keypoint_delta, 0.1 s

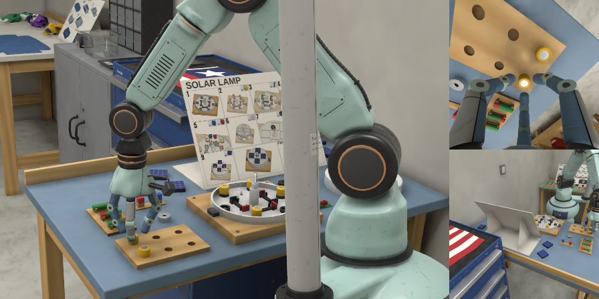R -168 612 1170, 0 100 0, -85 0 -53, 35, tips 0 -26 147, 22 13 147, -22 13 147. Base. Camera 655, 1 34 94, 100 -4 0

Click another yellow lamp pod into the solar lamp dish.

R500509500504500502496500498t500500500i500500500m500500500
